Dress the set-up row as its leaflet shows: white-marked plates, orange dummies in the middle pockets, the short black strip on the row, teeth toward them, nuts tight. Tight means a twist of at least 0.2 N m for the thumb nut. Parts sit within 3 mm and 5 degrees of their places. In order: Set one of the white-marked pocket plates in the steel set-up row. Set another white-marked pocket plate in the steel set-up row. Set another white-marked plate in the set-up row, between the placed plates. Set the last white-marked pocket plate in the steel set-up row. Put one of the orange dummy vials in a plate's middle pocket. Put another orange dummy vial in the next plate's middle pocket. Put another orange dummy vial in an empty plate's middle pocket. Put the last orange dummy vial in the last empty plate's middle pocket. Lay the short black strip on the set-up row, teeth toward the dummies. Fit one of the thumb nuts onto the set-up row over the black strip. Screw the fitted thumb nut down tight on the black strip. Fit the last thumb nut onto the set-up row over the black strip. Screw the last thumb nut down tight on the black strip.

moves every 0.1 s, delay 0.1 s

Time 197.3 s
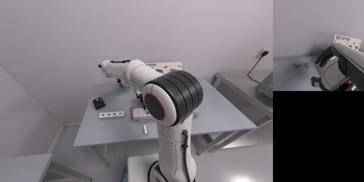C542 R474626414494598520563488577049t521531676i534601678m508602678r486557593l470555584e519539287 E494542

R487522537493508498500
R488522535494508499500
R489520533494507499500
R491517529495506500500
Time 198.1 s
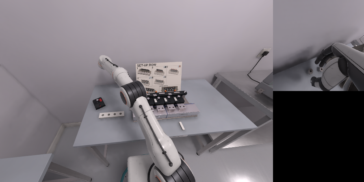C542 R464643440500600500577500563049t521531676i534601678m508602678r486557593l470555584e497574325 E494542

hold
R501498501
hold
hold
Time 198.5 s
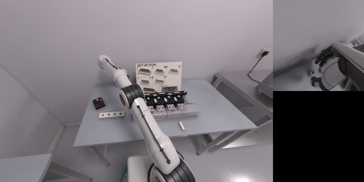C542 R464644442500600500578500563049t521531676i534601678m508602678r486557593l470555584e495581328 E494542

R502509499t500505500i500496500m500494499
R503518499
R504521499
R503516499t500504500i500496500m500496500
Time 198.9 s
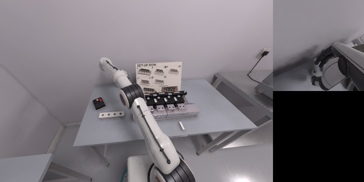C542 R464650442500600500578500563041t521536676i534598678m508597677r486557593l470555584e495580328 E494542

R502512499m500496500
R501508499t500503500i500496500m500496500
Rt500504500i500496500m500496500
Rt500504500i500496500m501496500
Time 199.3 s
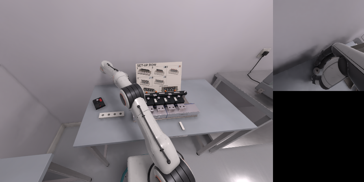C542 R465655442500600500578500563033t522539677i534594678m508592677r486557593l470555584e495580328 E494542

Rt500504500i500496500m501496500
R501499499t500504500i500496500m500496500
Rt500504500i500496500m500496500
Rt500504500i500496500m500496500
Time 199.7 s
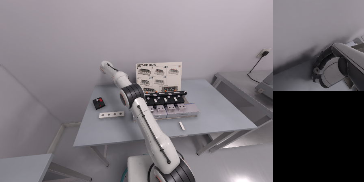C542 R464655442500600500578500563023t522544677i534589678m509587678r486557593l470555584e495580328 E494542

Rt499499500i500496500m500496500
Ri500496500m500501500
Ri500496500
Ri500495500
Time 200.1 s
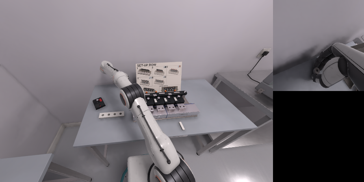C542 R465655442500600500578500563021t521543677i534584678m509586678r486557593l470555584e495580328 E494542

Rt501506498i499499499m500497499
R501498499t502515496i498496498m499493498r500501496l501501497
R501492499t502516496i498496498m499492498r500500496l501501496
R501482499i499493498m499493498r500500496
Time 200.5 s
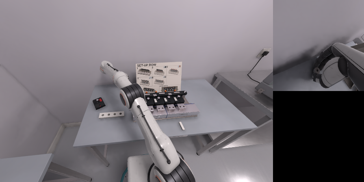C542 R465654442500600500578500563017t522546676i533584678m509585677r486558591l470556583e495580328 E494542

R501468499t501516496i499491497m500492497r500500496l501501496
R501459499t501519494i498489496m500490495r500500496
R501460499t501521493i498489496r500501496l500501497
R501470499r500501496l500501497
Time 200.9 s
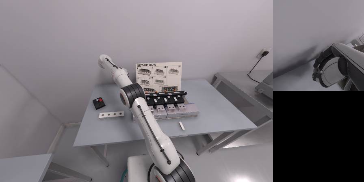C542 R464640442500600500578500563016t522547676i534583678m509584677r486557587l470557578e495579328 E494542

R501484499t501524492i498488496m499489495r499501496l500501497
R501494499t502526491i497486495m499488495r499501496l500501497
Rt502528490m499487494r499501497l500501497
Rt501521493i498489496m500490496r500501497l500501497
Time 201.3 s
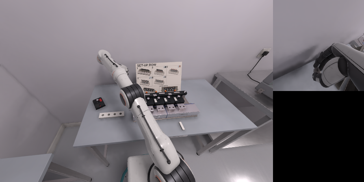C542 R464635442500600500578500563015t522547676i534583678m508584677r486558582l469559574e495580328 E494542

Rt501518494i498490496m500491496r500502498
hold
R502499499i498490497r499502499
hold
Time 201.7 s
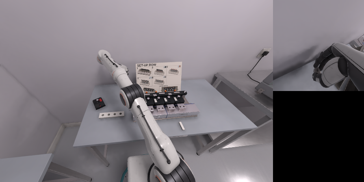C542 R464635442500600500578500563016t521547676i533583677m508584677r486560579l469559572e495580328 E494542

R502498499
hold
hold
hold
R502496497500498500500
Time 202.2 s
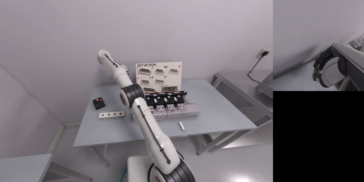C542 R465635442500600500578500563015t521547676i534583678m508584677r485561579l469559572e495580328 E494542

R502493495500495500500
R503489493500491501500t501520494i498489496
R504486490500488501500t501523492i498488495m500489495
R505482488501485500500t501526491i497486495m500488495
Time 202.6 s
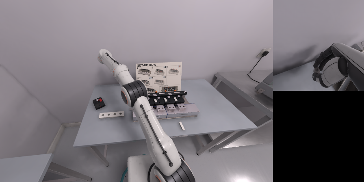C542 R465632440500600499571500570015t521547676i534583678m508584677r485561579l469559572e498573325 E494542

R504479486501483500500t502528490i497486495m500487494
R505479485500482501500
R505479485500482501500
R505482486500482500500
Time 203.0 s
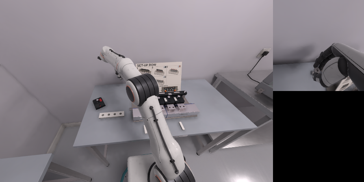C542 R467624434500600500550500586015t521547676i534583678m509584677r485561579l469559572e505558314 E494542

R505484486500482500500
R506488485500482501500
R506492484500482501500
R506496484500482501500
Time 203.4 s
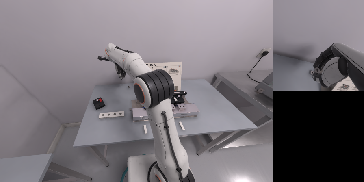C542 R468618428500600500524500597015t521547676i534583678m509584677r485561579l469559572e513548305 E494542

R506498485500482501500
R506498484500482501500
R506498484500482500500
R506498485500482500500
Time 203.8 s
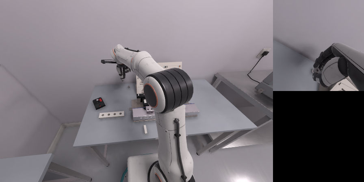C542 R470618422500600500497500600015t521547676i534583678m509584677r485561579l469559572e520543296 E494542

R506499484500482501500
R506499484499482501500
R506499484499482501500
R506499484499482501500
